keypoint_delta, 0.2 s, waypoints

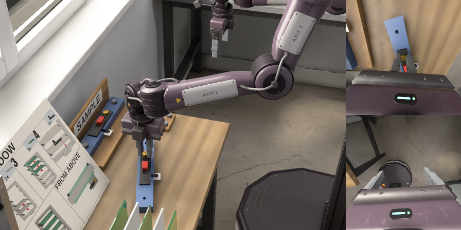R 151 915 1554, 0 100 0, 36 0 93, 110. L -95 976 1074, 1 100 0, 95 0 -31, 16. Base. Camera 1027, -1 62 79, 100 2 0

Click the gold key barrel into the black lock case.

R499500500501500501501500501 L503512499482500507512500498 B500500500
